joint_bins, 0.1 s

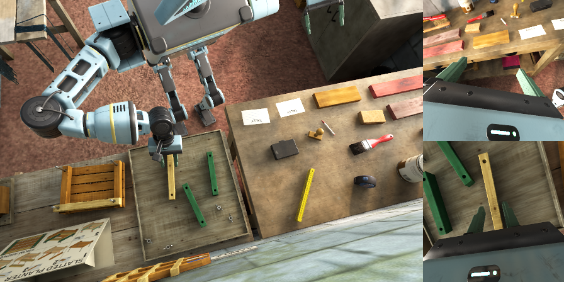R joints 136 57 -113 133 -119 80 100, 472 -266 62, 40 -15 -91, -35 -94 0, 38. L joints -6 29 91 137 98 -88 133, 255 520 183, 81 -11 -58, -39 -84 -39, 110. Torso joints 313. Base. Camera 730 -250 964, -28 17 -94, 44 90 3

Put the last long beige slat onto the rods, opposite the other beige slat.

128 128 128 128 128 128 128 89 128 128 128 128 128 128 128 255 128 128 128 128
